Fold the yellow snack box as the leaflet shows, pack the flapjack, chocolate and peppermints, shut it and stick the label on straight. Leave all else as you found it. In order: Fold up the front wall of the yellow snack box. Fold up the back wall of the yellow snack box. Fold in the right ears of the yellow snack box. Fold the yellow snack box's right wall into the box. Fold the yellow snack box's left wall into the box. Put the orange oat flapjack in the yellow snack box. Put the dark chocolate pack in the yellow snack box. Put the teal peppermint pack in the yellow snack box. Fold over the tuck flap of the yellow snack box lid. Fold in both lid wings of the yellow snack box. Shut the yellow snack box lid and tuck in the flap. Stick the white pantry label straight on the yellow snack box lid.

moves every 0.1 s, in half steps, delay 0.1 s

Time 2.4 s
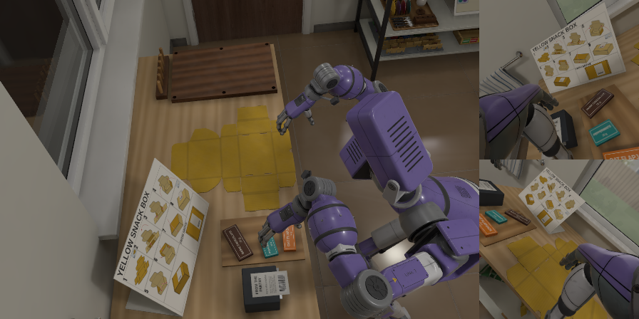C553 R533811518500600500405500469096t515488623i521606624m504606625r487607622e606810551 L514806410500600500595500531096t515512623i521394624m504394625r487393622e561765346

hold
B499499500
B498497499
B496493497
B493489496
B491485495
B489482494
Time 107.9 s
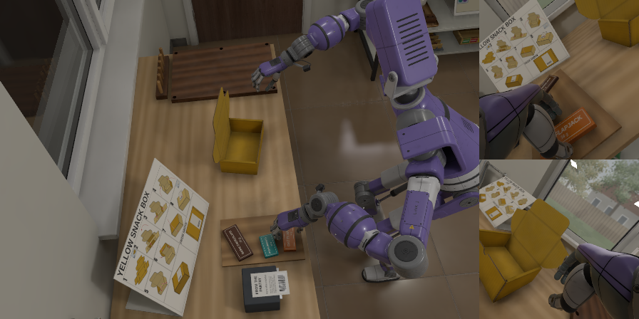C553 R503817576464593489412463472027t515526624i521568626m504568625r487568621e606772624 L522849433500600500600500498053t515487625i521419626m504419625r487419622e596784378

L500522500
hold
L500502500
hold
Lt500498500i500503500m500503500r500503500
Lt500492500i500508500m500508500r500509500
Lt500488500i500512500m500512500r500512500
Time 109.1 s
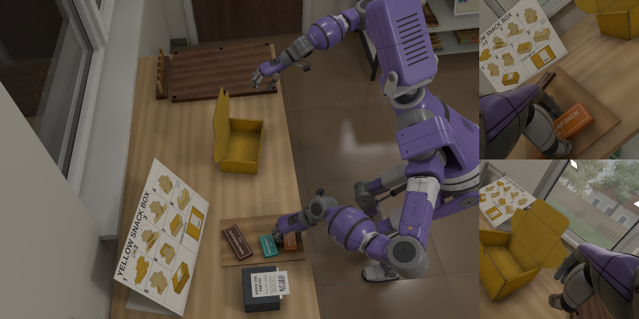C553 R503817576464593489412463472027t515526624i521568626m504568625r487568621e606772624 L521852433500600500600500498039t515481624i521427625m504427625r487429622e596785378

Lt500485497i500509498m500505499r501503499
Lr500502499
hold
hold
L500472500
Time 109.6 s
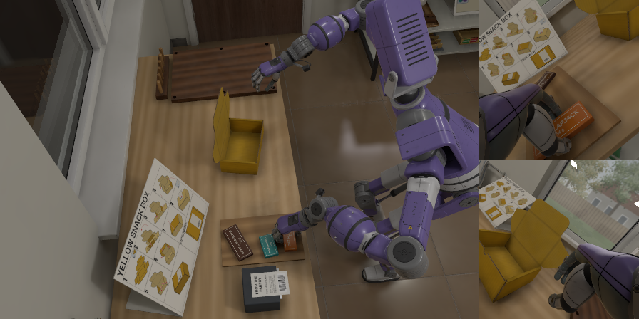C553 R503817576464593489412463472027t515526624i521568626m504568625r487568621e606772624 L521852433500600500600500498037t515480624i521427625m504428625r487429621e596785378

L499440502
L491410508
L479402519500502500500e480474502
L451424543500504500500e440490521
L424454567500506500500
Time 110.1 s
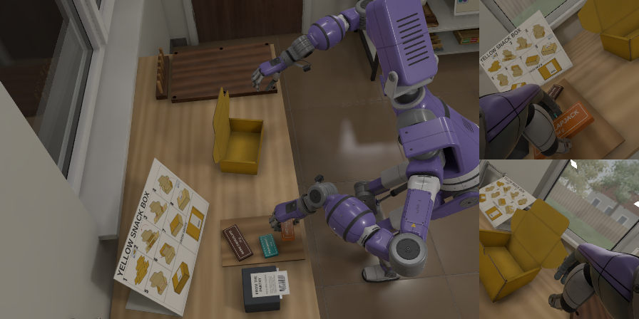C553 R503817576464593489412463472027t515526624i521568626m504568625r487568621e606772624 L516832437500600500600500497037t515480624i521427625m504428625r487429621e591780379

L414478580498508499500
L407486585500508500500
L410490581499506502500
L411490583499506502500e414504580
L415490588500508503500e420496585
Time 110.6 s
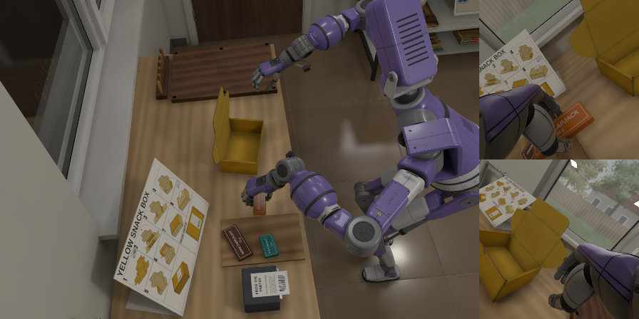C553 R503817576464593489412463472027t515526624i521568626m504568625r487568621e606772624 L492828460501600500600499490037t515480624i521427625m504428625r487429621e564784398

L424494593500508503500
L447496606500506503500
L472496613500504503500t499485497r500501500
L494500620e457500589
L506502625502502501500e465498589
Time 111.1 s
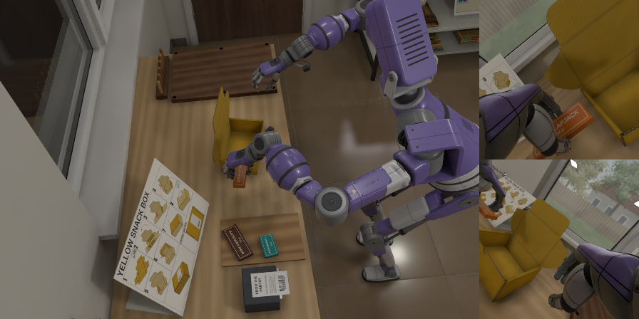C553 R503817576464593489412463472027t515526624i521568626m504568625r487568621e606772624 L481826488500600500599500485037t515480624i521427625m504428625r487428622e548784423

L510502623500502500500e472500593
L508502619499502502500e478500595
L502506617e483498602
L495508609e490498602
L493508589502502501500e497498587
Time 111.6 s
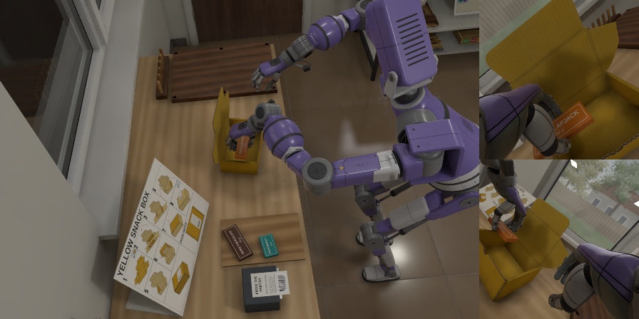C553 R503817576464593489412463472027t515526624i521568626m504568625r487568621e606772624 L482828520500600499599500484037t514480624i521427625m504428625r487428622e543783449

L494508562
L495504529
hold
hold
hold
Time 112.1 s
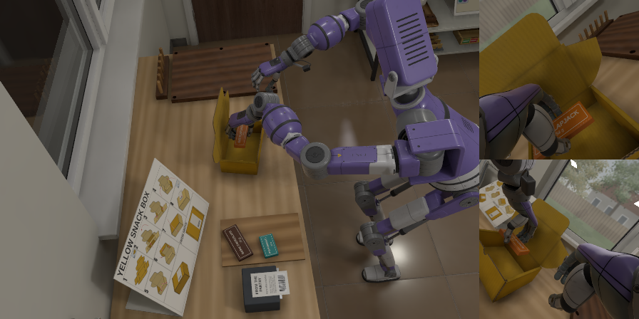C553 R503817576464593489412463472027t515526624i521568626m504568625r487568621e606772624 L481829528500600500599500483037t514480624i521427625m504428625r487428622e543783458

L500526500
L500554500
L502572501
L502574501
L500564500
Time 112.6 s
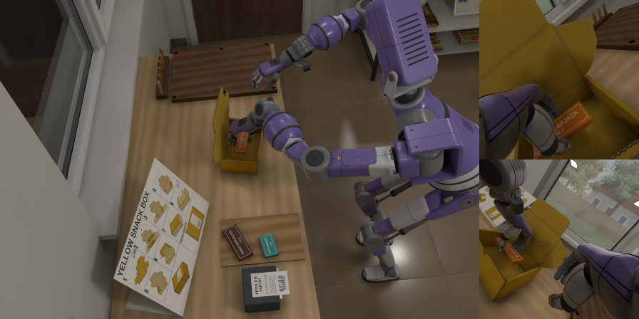C553 R503817576464593489412463472027t515526624i521568626m504568625r487568621e606772624 L481842528500600500599500483037t514480624i521427625m504428625r487428622e545791459

L500552500t501485497m501505498
L500542500e505514507
L502534501
L500520500
hold
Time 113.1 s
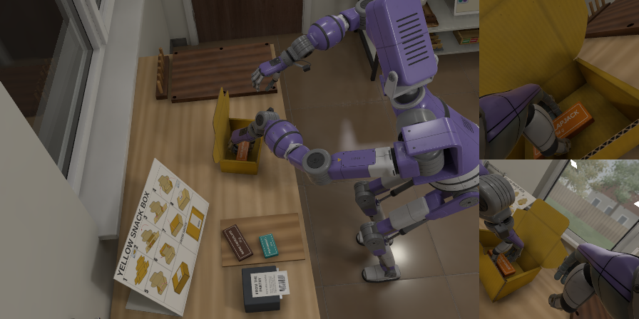C553 R503817576464593489412463472027t515526624i521568626m504568625r487568621e606772624 L481853528500600500599500483037t515480624i521427625m505428625r487428622e547795461

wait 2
Lt500492499i500504500m500503500r500501500
Lt500499500i500501500m500501500r500501500
Lt500501500i500499500m500499500r500499500
Lt500501500i500498500m500498500r500498500
Lt500502500i500498500m500497500r500497500
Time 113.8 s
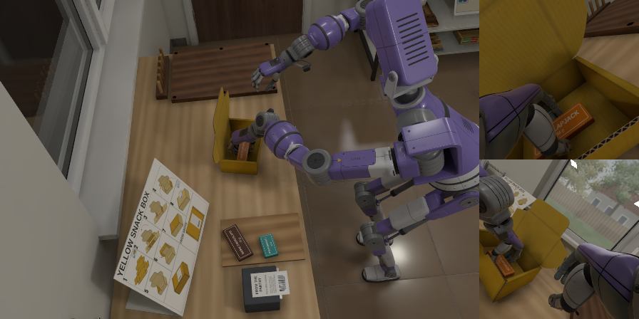C553 R503817576464593489412463472027t515526624i521568626m504568625r487568621e606772624 L481853528500600500599500483041t515482625i521426625m505427625r487428622e547795461

Lt500502500i500497500m500497500r500497500
Lt500504500i500496500m500495500r500493500
Li500496500
hold
hold
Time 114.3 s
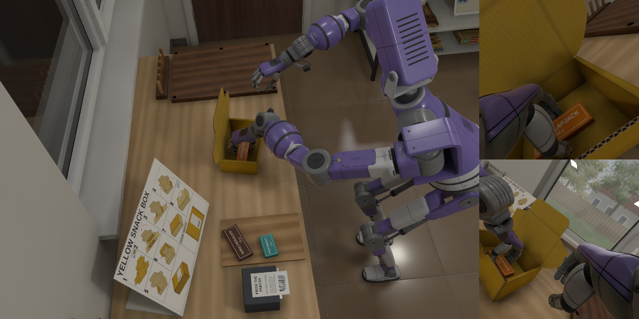C553 R503817576464593489412463472027t515526624i521568626m504568625r487568621e606772624 L481853528500600500599500483050t515486625i521421626m504421625r487420622e547795461

hold
hold
L500472500t501505500i500495500m500495500r500496500
L500442500t501510500i500490500m500490500r500490500
L500412500t500509500
L503400492e485448480
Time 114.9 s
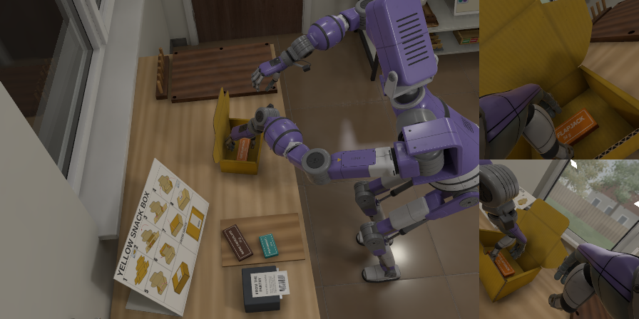C553 R503817576464593489412463472027t515526624i521568626m504568625r487568621e606772624 L481842528500600500599500483067t515494625i521412626m504412625r487411622e545791459

L508410458
L512436420498502499500
L510462391
L506482377501504498500e514494383
L497496372501504498500e524494383
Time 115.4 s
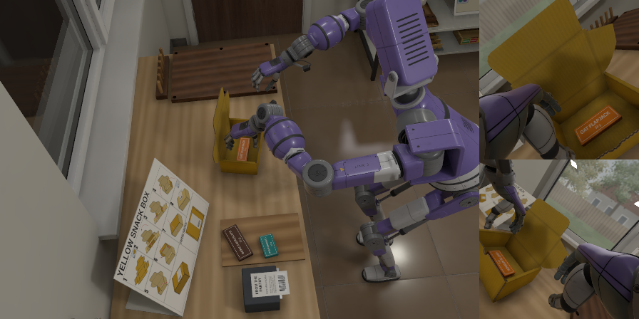C553 R503817576464593489412463472027t515526624i521568626m504568625r487568621e606772624 L483826507499600500598501482071t515496625i521411626m504411625r487410622e545784436

L490500372
L487502375498494499500
L488506370498484499500
L491508376501474498500
L493508374500466500500e536496439
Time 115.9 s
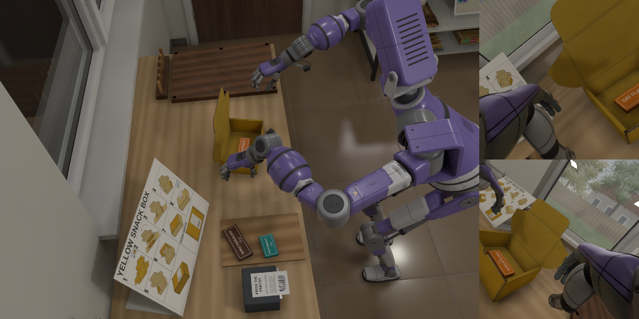C553 R503817576464593489412463472027t515526624i521568626m504568625r487568621e606772624 L480827472500600500600500492071t515496625i521411626m504411625r487410622e554785412

L491506376498464499500e535492446
L493506374498462499500e533492452
L494508375500462500500
L494508375500462500500
L495518391500464500500
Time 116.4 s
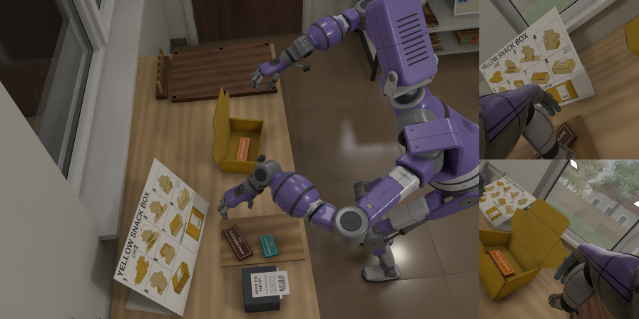C553 R503817576464593489412463472027t515526624i521568626m504568625r487568621e606772624 L478829439500600501597500526071t515496625i521411626m504411625r487410622e563784399

L494530414498466499500
L496542451497472500500
L499546482499478502500
L500530500
L500512503500496500500
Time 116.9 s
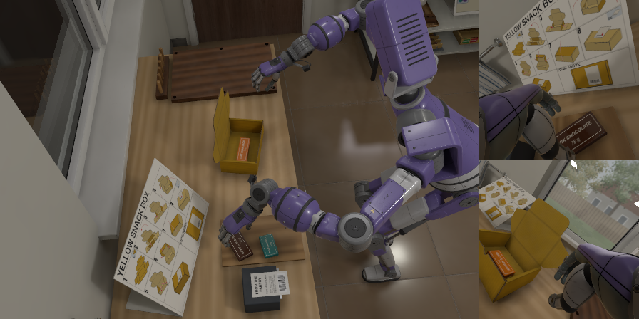C553 R503817576464593489412463472027t515526624i521568626m504568625r487568621e606772624 L478838427500600500588500547071t515496625i521411626m504411625r487410622e565788398

hold
L500500500
L500502500
L501520498500502500500e500500500
L501540498500504500500
L501546498
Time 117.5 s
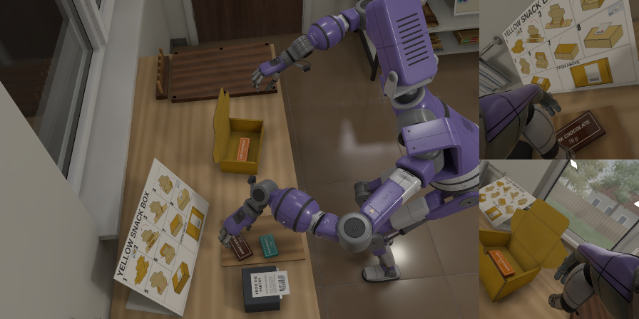C553 R503817576464593489412463472027t515526624i521568626m504568625r487568621e606772624 L478841427500600500588500547071t515496625i521411626m504411625r487410622e565788399

L501546498
L500538500
L500534500
L500520500
hold
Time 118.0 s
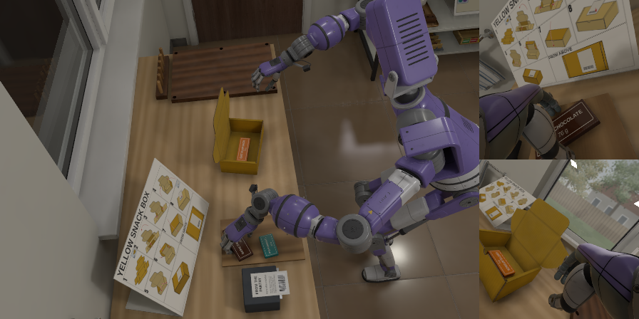C553 R503817576464593489412463472027t515526624i521568626m504568625r487568621e606772624 L478852426500600500589500546071t515496625i521411626m504411625r487410622e565793400

L500500500
hold
Lt500498500i500502500m500503500r500502500
Lt500492500i500508500m500508500r500508500
Lt500489500i500512500m500512500r500512500
Lt500489500i500512500m500511500r500512500
Lt500492500i500505500m500505500r500505500
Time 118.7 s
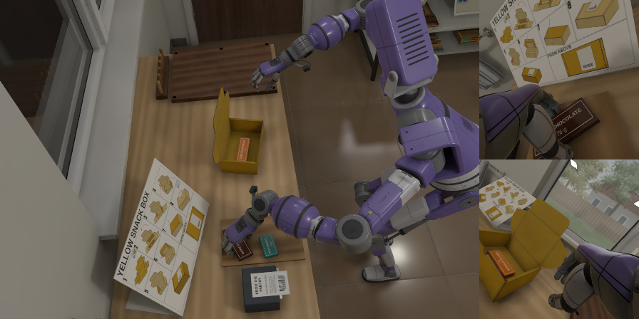C553 R503817576464593489412463472027t515526624i521568626m504568625r487568621e606772624 L478852426500600500589500546053t515488625i521420626m504420625r487419622e565793400

Lt500499500i500501500m499500500r500504500
Lt501492499i499503499m500500499r500501500
Lt501486498i499506499m500502499r500502499
Lt501485498i500507499m500503499
Lt500485498i500510499m500506499
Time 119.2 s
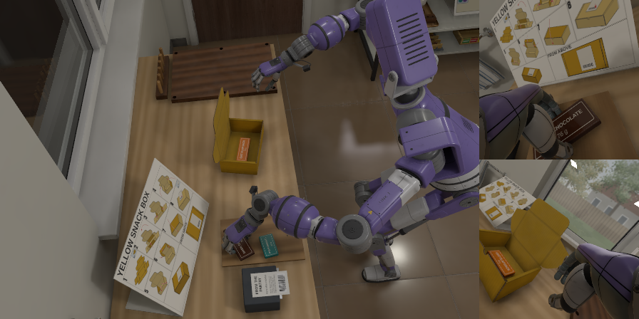C553 R503817576464593489412463472027t515526624i521568626m504568625r487568621e606772624 L478852426500600500589500546051t515487624i521421625m504421625r487422622e565793400

hold
hold
L500470500
L500438503500502500500
L500408513500506500500e496460489
L501400531498510499500e487452497
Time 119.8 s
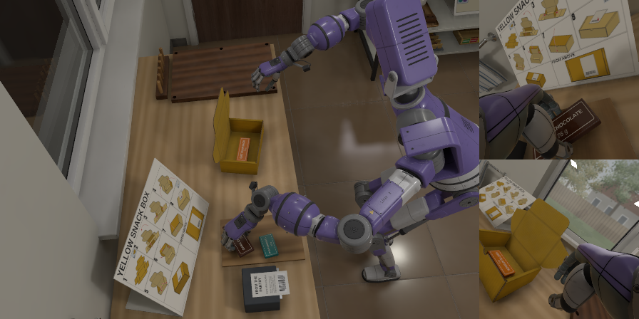C553 R503817576464593489412463472027t515526624i521568626m504568625r487568621e606772624 L478840428500600500590500544050t515487624i521422625m504422625r487422621e565788398

L501424570498522499500
L502456604500534500500
L502476619500538500500
L502482626500540500500t499485498
L504488626501540498500e464496548
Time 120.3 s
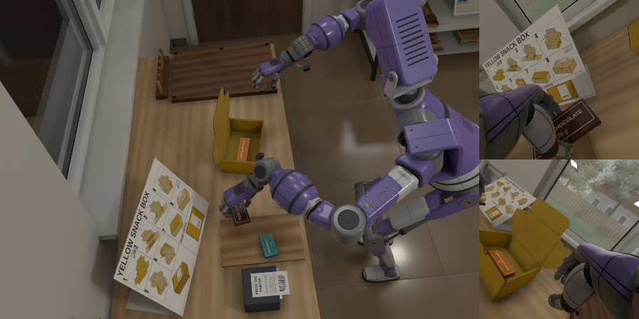C553 R503817576464593489412463472027t515526624i521568626m504568625r487568621e606772624 L479828454500600499599500517050t515487624i521422625m504422625r487422621e558784405

L504490626501536498500e463492553
L507492626500530500500
L509498627500524500500
L510498626502516501500
L511500621502512501500e469500580
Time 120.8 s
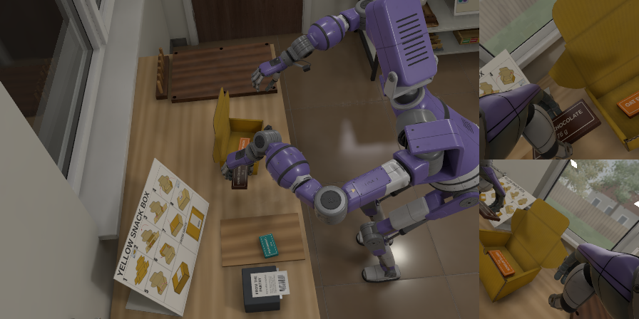C553 R503817576464593489412463472027t515526624i521568626m504568625r487568621e606772624 L481827487500600500600500492050t515487624i521422625m504422625r487422621e548784423

L512502627500512500500e472496590
L509502627500510500500e477496597
L502506619502506501500e483500599
L496506612502504501500e490498602
L492508591
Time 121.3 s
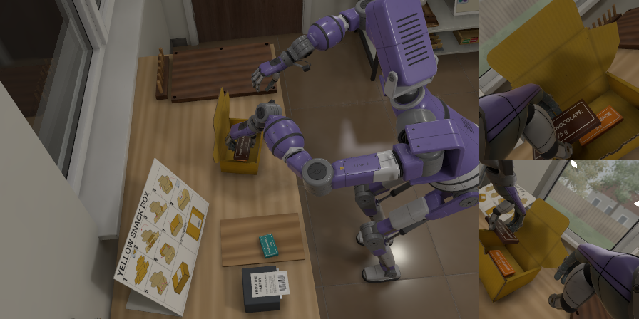C553 R503817576464593489412463472027t515526624i521568626m504568625r487568621e606772624 L482828520500600500599500484050t515487624i521422625m504422625r487422621e543784449

L493506563
L495506532
hold
L500500500
hold
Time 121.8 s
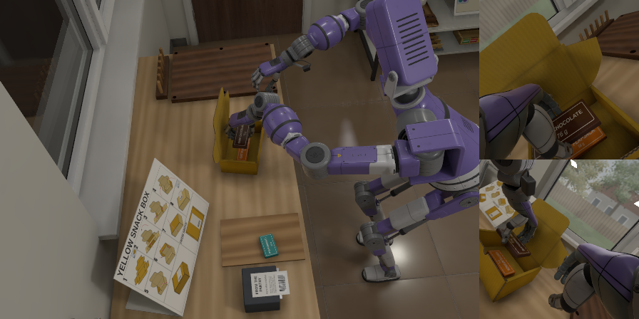C553 R503817576464593489412463472027t515526624i521568626m504568625r487568621e606772624 L481829528500600500599500484050t515487624i521422625m504422625r487422621e543784458

L500504500
L498522499
L498542499
L500556500
L502560501
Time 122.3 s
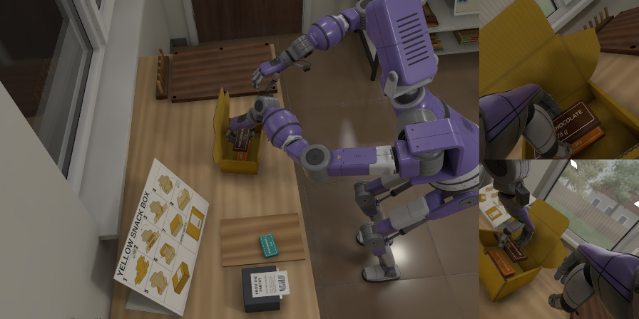C553 R503817576464593489412463472027t515526624i521568626m504568625r487568621e606772624 L481837528500600500599500484050t515487624i521422625m504422625r487422621e544788459

L500554500
L500542500e503514502
L500536500
L500528500
L500516500
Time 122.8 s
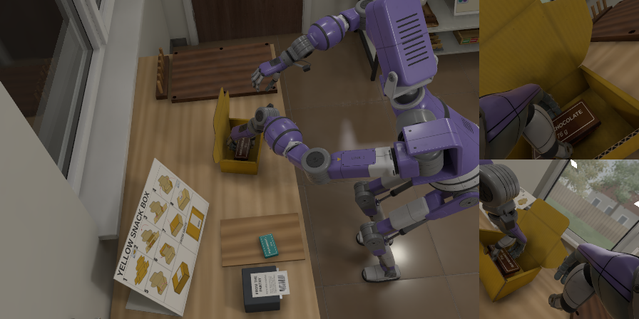C553 R503817576464593489412463472027t515526624i521568626m504568625r487568621e606772624 L481848528500600500599500484050t515487624i521422625m504422625r487422621e546793460

hold
L500500500
hold
Lt499489499i500506499m500503500r500501500
Lt500496500i500502500m500501500
Lt500501500i500499500m500499500r500499500
Lt500501500i500499500m500499500r500499500
Lt500501500i500498500m500498500r500498500
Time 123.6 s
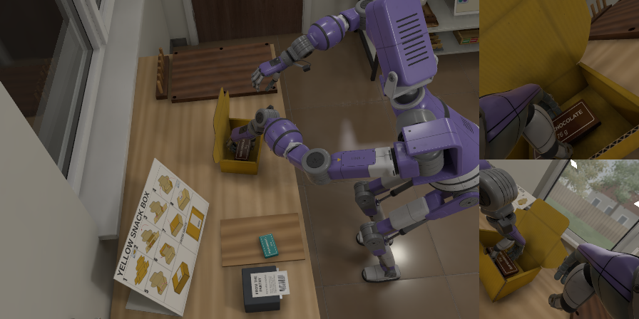C553 R503817576464593489412463472027t515526624i521568626m504568625r487568621e606772624 L481849528500600500599500484053t514489624i521421625m504421625r487421621e546793460

Lt500502500i500498500m500497500r500497500
Lt500505500i500494500m500494500r500493500
Lt500507500i500492500m500492500r500491500
Lt501504500
hold
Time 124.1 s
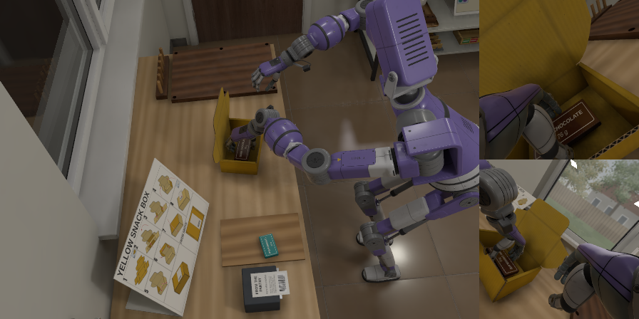C553 R503817576464593489412463472027t515526624i521568626m504568625r487568621e606772624 L481849528500600500599500484067t514495624i521413625m504413625r487413621e546793460

Lr501499500
hold
hold
L500472500t500497500i500501500m500501500r500502500
L501442498t500492500i500504500m500502500
L502412491t500498500i500501500m500501500
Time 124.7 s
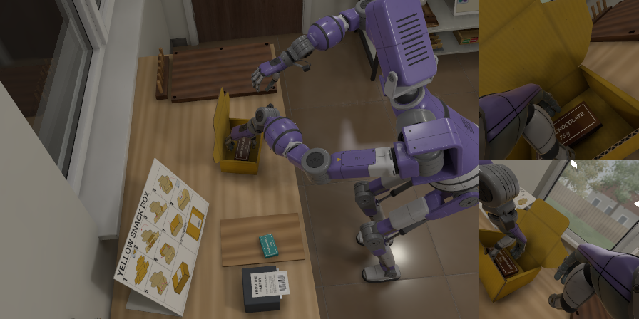C553 R503817576464593489412463472027t515526624i521568626m504568625r487568621e606772624 L481843528500600500599500484065t515492624i521413625m504412625r488412621e545791459

L504402475t500494500i500504500m500503500e487452464
L510424436500502500500t500502500i500499500m500501500e491462424
L514460396498504499500i500499500
L507484373500504497500
L499494369500504497500
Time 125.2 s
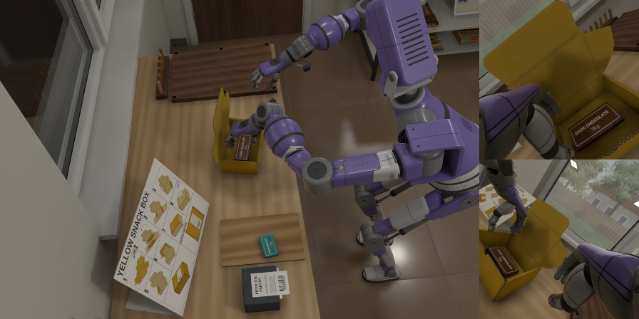C553 R503817576464593489412463472027t515526624i521568626m504568625r487568621e606772624 L483827509499600500598501482063t515492624i521414625m504414625r488413621e544784438

L496498369e532498390
L498502368t500501500e538494395
L512504369500494500500e545498398
L528506374500486500500e554502403
L540506376500480500500e561500408
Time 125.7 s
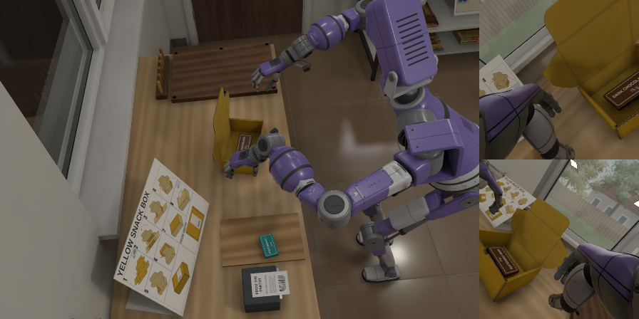C553 R503817576464593489412463472027t515526624i521568626m504568625r487568621e606772624 L485827474499600500599501485064t515493624i521413625m504414625r488413621e555784410

L546506378500478497500e566496414
L547508379500476497500e571496421
L546506378500476500500e577492426
L545506380500478500500e578486434
L545510380500478497500
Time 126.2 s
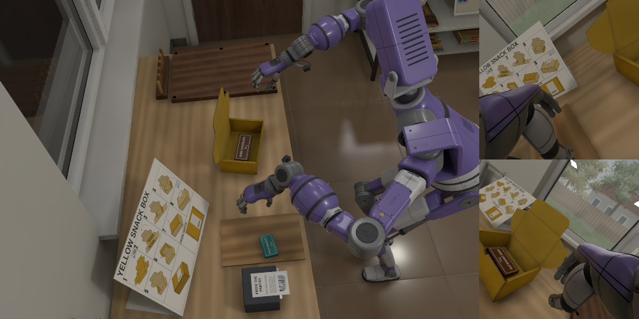C553 R503817576464593489412463472027t515526624i521568626m504568625r487568621e606772624 L497829441499600500600501506064t515493624i521413625m504414625r488413621e575782388

L539518393500478497500
L533528411498478499500
L520540449500482500500
L507546482500486500500
L500532500498492499500
